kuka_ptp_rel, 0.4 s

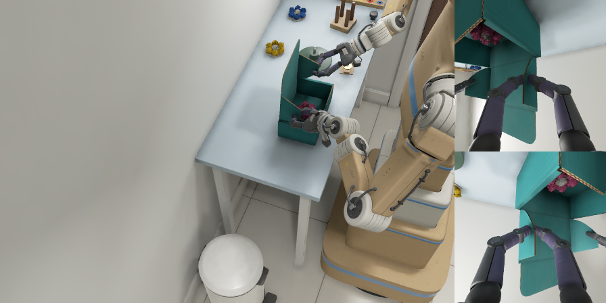R joints 49 43 -106 121 34 -52 -38, 412 -123 143, 75 38 -55, -45 89 1, 0, tips 0 -6 144, 0 8 146. L joints 23 37 -68 118 11 -49 -49, 418 92 144, 72 -43 -54, 50 86 -1, 0, tips 0 3 144, 0 -11 146. Torso joints 535. Base. Camera 162 1053 1394, 27 -50 -82, -93 -37 -8

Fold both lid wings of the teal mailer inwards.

R: PTP_REL {A1 -7.42, A2 -8.68, A3 -2.37, A4 -4.62, A5 24.16, A6 0.95, A7 -17.72}
R: GRIP(0.4)
L: PTP_REL {A1 -5.20, A2 -7.03, A3 -4.99, A4 -3.58, A5 22.47, A6 3.81, A7 -17.15}
